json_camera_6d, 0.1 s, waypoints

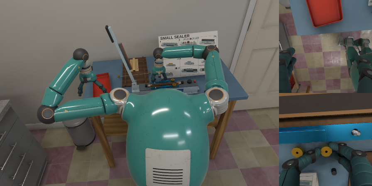R 136 -68 1282, 7 75 66, -100 8 1, 16, tips 0 -17 145, 12 15 146, -12 16 146. L -260 -2 1021, 8 75 66, 99 0 -11, 126, tips 0 75 145, 12 -74 147, -12 -74 147. Base. Camera 826, -8 -75 -66
{"right": {"position": [0.136, -0.068, 1.282], "rotation": [0.045, 0.655, -0.755, -0.997, 0.080, 0.010], "gripper": 0.016, "thumb": [0.000, -0.017, 0.145], "index": [0.012, 0.015, 0.146], "middle": [-0.012, 0.016, 0.146]}, "left": {"position": [-0.260, -0.002, 1.021], "rotation": [0.085, -0.664, 0.743, 0.993, -0.002, -0.115], "gripper": 0.126, "thumb": [0.000, 0.075, 0.145], "index": [0.012, -0.074, 0.147], "middle": [-0.012, -0.074, 0.147]}, "base": [0.000, 0.000, 0.000]}

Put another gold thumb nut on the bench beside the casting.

{"right": {"position": [0.136, -0.064, 1.286], "rotation": [0.045, 0.656, -0.753, -0.997, 0.080, 0.010], "gripper": 0.001, "thumb": [0.000, -0.008, 0.141], "index": [0.012, 0.010, 0.144], "middle": [-0.012, 0.009, 0.144]}, "left": {"position": [-0.260, -0.001, 1.020], "rotation": [0.085, -0.664, 0.743, 0.993, -0.002, -0.114], "gripper": 0.126, "thumb": [0.000, 0.075, 0.145], "index": [0.012, -0.074, 0.147], "middle": [-0.012, -0.074, 0.147]}, "base": [0.000, 0.000, 0.000]}
